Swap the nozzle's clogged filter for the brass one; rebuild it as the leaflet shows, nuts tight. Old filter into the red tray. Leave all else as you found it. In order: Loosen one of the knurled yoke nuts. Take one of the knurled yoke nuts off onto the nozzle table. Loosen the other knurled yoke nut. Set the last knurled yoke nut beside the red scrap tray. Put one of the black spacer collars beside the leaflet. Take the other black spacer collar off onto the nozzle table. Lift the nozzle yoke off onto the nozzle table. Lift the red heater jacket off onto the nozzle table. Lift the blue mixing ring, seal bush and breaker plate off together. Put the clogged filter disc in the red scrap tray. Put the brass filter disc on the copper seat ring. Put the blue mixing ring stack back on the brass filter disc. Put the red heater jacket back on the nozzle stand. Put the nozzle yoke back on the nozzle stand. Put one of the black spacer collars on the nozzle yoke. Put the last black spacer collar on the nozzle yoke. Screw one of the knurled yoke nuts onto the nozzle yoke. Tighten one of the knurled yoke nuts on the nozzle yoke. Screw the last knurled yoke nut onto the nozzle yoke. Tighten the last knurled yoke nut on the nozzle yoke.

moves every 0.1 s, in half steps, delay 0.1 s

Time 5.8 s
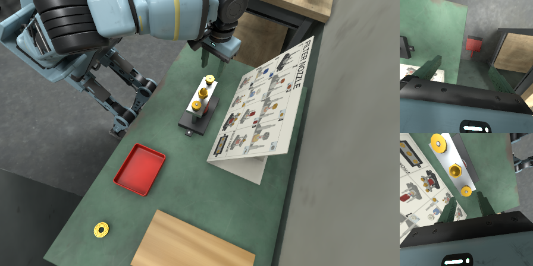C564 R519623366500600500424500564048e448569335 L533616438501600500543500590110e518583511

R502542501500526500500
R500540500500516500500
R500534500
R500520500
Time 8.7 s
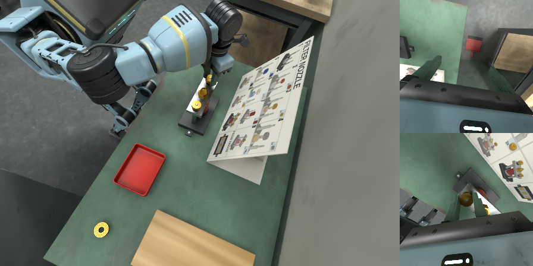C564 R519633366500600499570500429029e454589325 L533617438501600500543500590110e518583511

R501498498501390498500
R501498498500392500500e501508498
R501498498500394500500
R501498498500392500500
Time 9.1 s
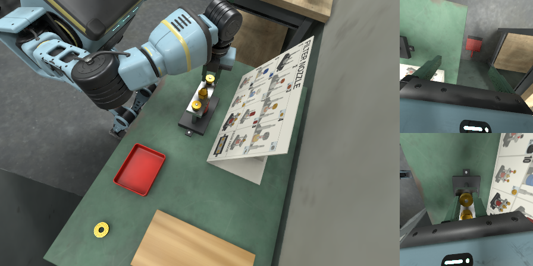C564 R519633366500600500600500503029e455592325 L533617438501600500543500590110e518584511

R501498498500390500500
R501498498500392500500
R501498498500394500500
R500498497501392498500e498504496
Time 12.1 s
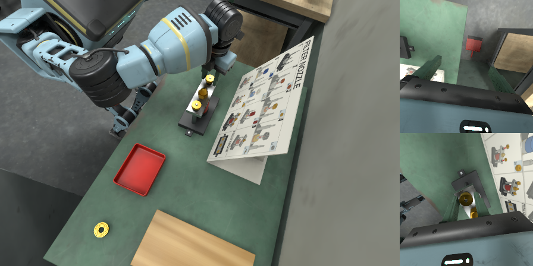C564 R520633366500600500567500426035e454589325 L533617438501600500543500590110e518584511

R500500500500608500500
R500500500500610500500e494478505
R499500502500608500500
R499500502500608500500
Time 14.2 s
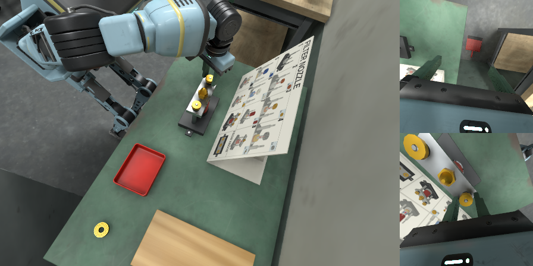C564 R519633366500600500434500575035e449573332 L533617438501600500543500590110e518584511

R500500500500414500500
R499500502500394500500e511536478
R500500500500392500500
R500500500500392500493
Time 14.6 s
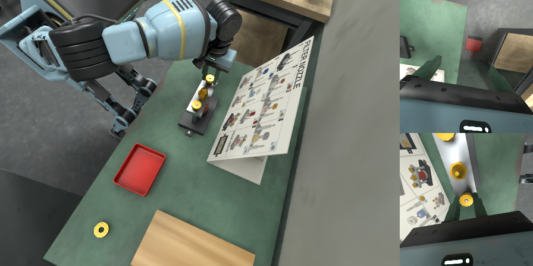C564 R520633366500600500402500521028e451580328 L533616438501600500543500590110e518583511

R500500500500392500500
R500500500500392500500
R500500500501392498500
R500500500501392498500
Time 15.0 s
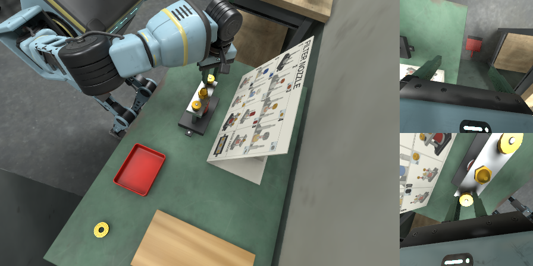C564 R519632366499600500425500434028e453585326 L533617438501600500543500590110e518584511

R500500500501394498500
R500500500501392498500e504514495
R500500500501392498500
R500500500501394498500e500504497
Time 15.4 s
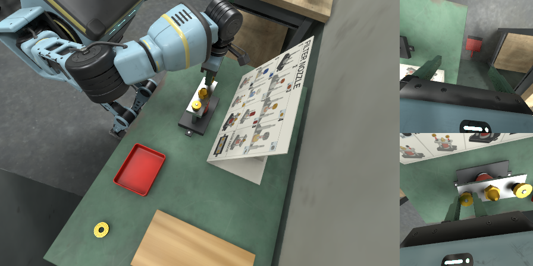C564 R519632366499600500486500401028e454588326 L533617438500600500543500590110e518584511

R500500500501396498500
R500500500501394498500
R500500500501394498500
R500500500500392500500e501512496
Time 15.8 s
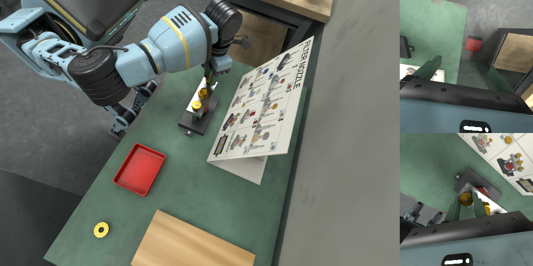C564 R519632366500600500562500421028e454590325 L533617438501600500543500590110e518584511

R500500500500392500500
R500500500500392500500
R500500500500392500500
R500500500500392500500
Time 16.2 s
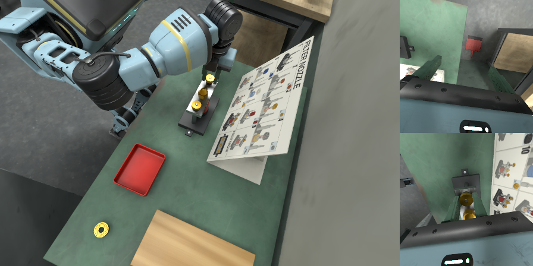C564 R519632366500600500600500501028e456593325 L533617438501600500543500590110e518584511

R500500500501392498500e500506497
R500500500501390498500
R500500500500392500500
R500500500501394498500
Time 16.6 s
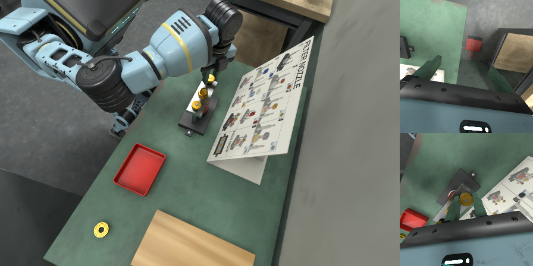C564 R520632366500600500574500567028e456596324 L533617438500600500543500590110e518584511

R500500500501392498500e498504496
R500500500501390498500
R498500499501396498500
R498500499500434500500
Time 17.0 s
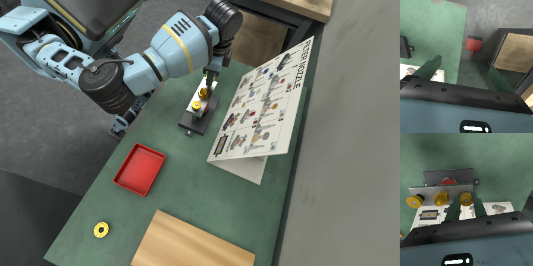C564 R520632366500600500503500600028e457597324 L533616438501600500543500590110e518584511

R498500499500474500500e500498500
hold
hold
R498500499500546500510
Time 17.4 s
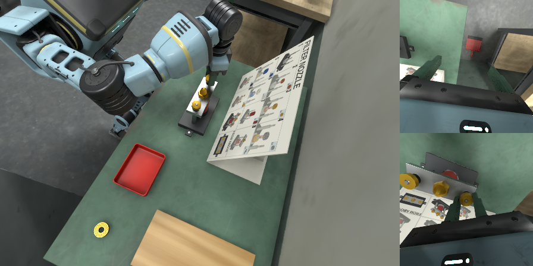C564 R520632366500600500482500598028e457597324 L533617438501600500543500590110e518584511

R498500499500592500507
R498500499500610500500e493482500
R500500500500610500500
R502500501500608500500
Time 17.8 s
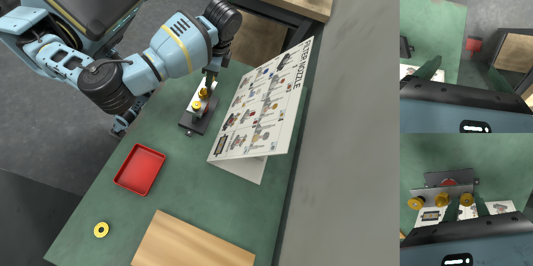C564 R519632366500600500554500584035e456594324 L533616438501600500543500590110e518584511

R502500501502608501500
R500500500502608501500
R500500500500608500500
R500500500500608500500e495480504
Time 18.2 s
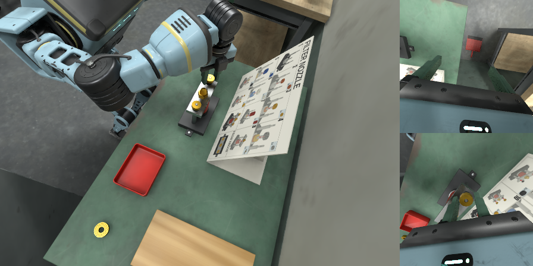C564 R519632366500600500598500518035e455592325 L533617438501600500543500590110e518584511

R500500500500608500500
R499498502500608500500
R500500500500608500500
R500500500500608500500
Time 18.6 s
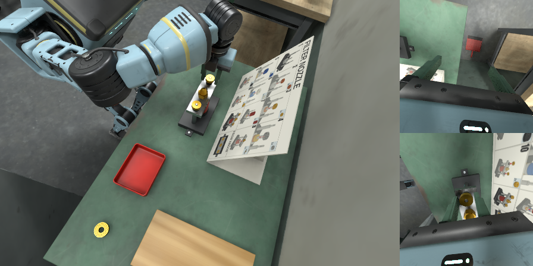C564 R519632366500600500586500449035e454589325 L533617438501600500543500590110e518584511

R500500500502608501500e492480504
R500500500500608500500
R500500500500610500500
R499500502500608500500
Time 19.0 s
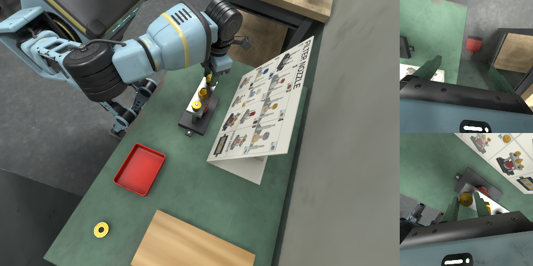C564 R519632366500600500511500401035e453585326 L533617438501600500543500590110e518584511

R500500500500608500500
R500500500502608501500
R500500500502608501500e494480508
R499500502500608500500
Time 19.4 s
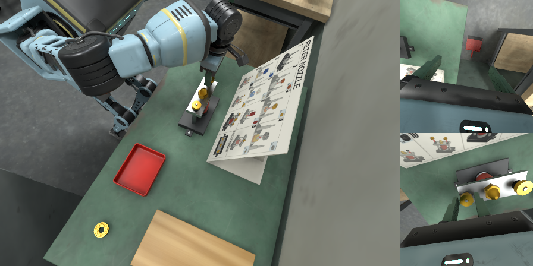C564 R519632366500600500435500424035e452581328 L533617438501600500543500590110e518584511

R500498503500608500500
R502500501502606501500e494474515
R500500500500608503500
R500498500499610502500
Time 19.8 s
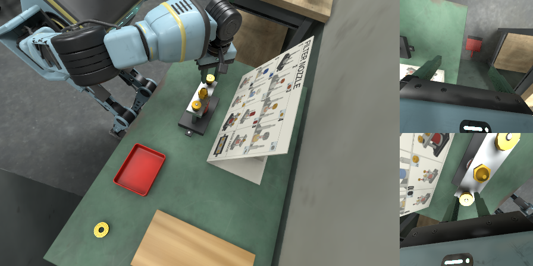C564 R520632366500600500401500485035e450576331 L533617438501600500543500590110e518584511

R500500500500608500500
R500500500500608500500
R500500500500600500500
R500500500500562500500
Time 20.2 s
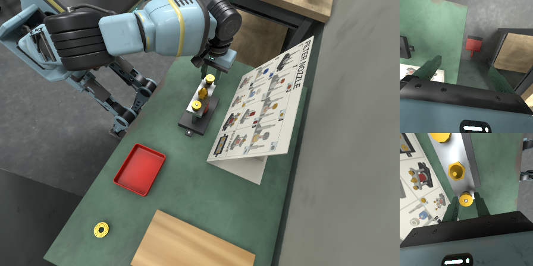C564 R520632366500600500421500562035e449571334 L533617438501600500543500590110e518584511

R499500502502522501500
hold
hold
R500500500500454500488e505518486
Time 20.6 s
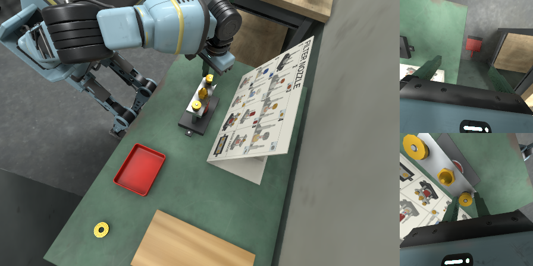C564 R519632366500600500434500575035e449571334 L533617438501600500543500590110e518584511

R501500498498408499500e511536476
R499500502500392500500e513548470
R500500500500390500500
R500500500501390498492
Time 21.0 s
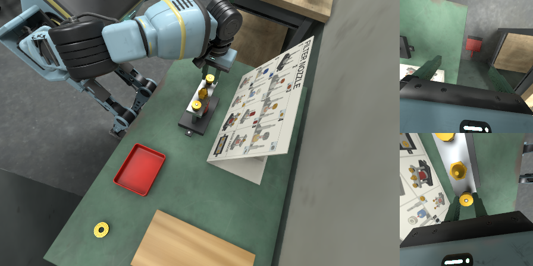C564 R520632366500600500401500511029e451579329 L533616438501600500543500590110e518584511

R500500500501392498500
R500500500498392499500
R500500500500392497500
R500500500501392498500
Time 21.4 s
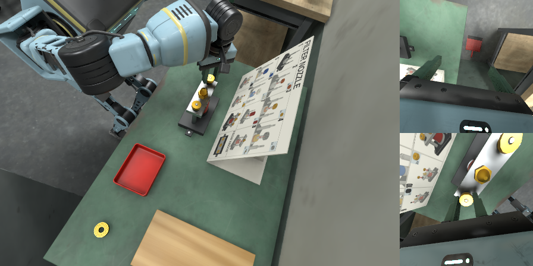C564 R519632366500600500424500435029e453584327 L533617438501600500543500590110e518584511

R500500500500392500500
R500500500501392498500
R500500500501392498500e504512495
R500500500500394500500e502500501
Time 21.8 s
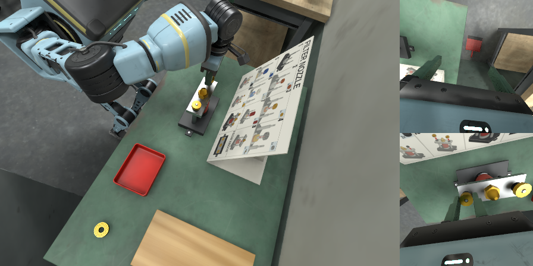C564 R519632366500600500496500400029e454588325 L533617438501600500543500590110e518584511

R502500501500396500500
R502500501501394498500
R502500501501392498500
R502500501500392500500
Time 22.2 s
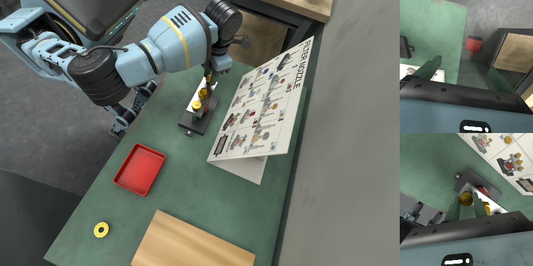C564 R519632366500600500561500421029e454590325 L533617438501600500543500590110e518584511

R502500501500392500500e503508500
R502500501500392500500
R500500500500392500500
R500500500501392498500
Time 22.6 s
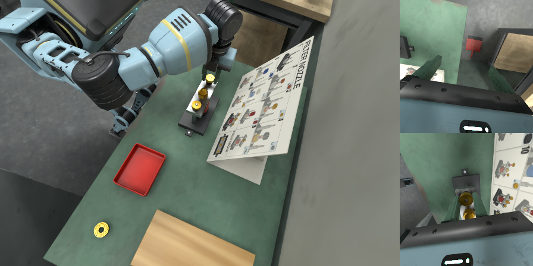C564 R519632366500600500600500491029e455593325 L533617438501600500543500590110e518584511

R500500500500392500500
R500500500500392500500
R500500500501390498500
R500500500500392500500e503508500
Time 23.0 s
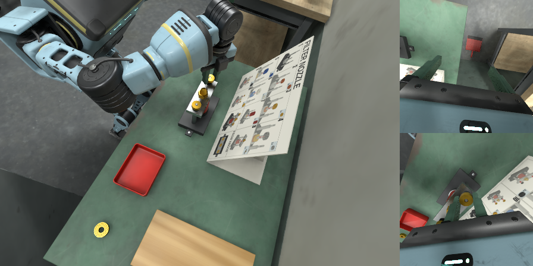C564 R520632366500600500575500566029e457596324 L533617438501600500543500590110e518584511

R499500502500392500500e499492502
R499500502501392498500e496488499
R498500499500396500500
R498500499500432500500
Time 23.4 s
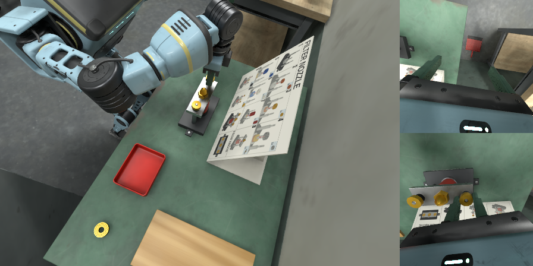C564 R520632366500600500493500600029e456595324 L533617438500600500543500590110e518584511

R498500499500476500500
R498500499500496500500
hold
R498500499500506500510
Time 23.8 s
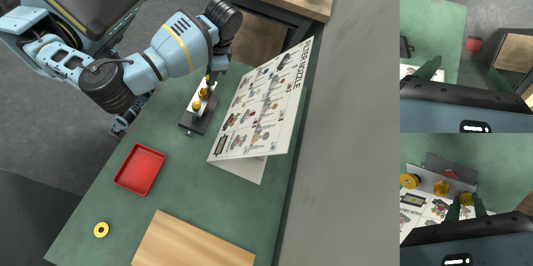C564 R520632366500600500482500598029e456596324 L533617438501600500543500590110e518584511

R498500499500542500506
R498500499500584500500e493484500
R500500500500604500500
R500500500500610500500
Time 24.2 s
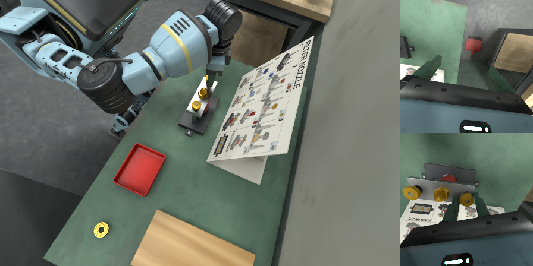C564 R519632366500600500533500594035e455594324 L533617438501600500543500590110e518584511

R502500501500608500500
R502500501502608501500
R499500502502608501500e496486502
R500500500500608500500
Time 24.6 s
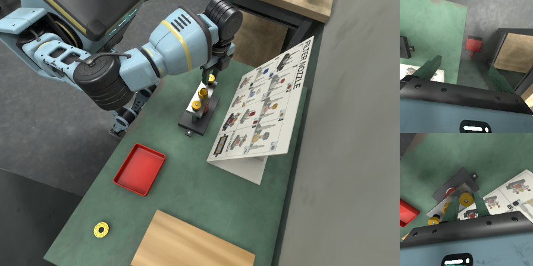C564 R520632366499600500587500549035e455591325 L533617438501600500543500590110e518584511

R500498500500608500500
R500500500500608500500e493484502
R500500500500608500500
R499500502500608500500
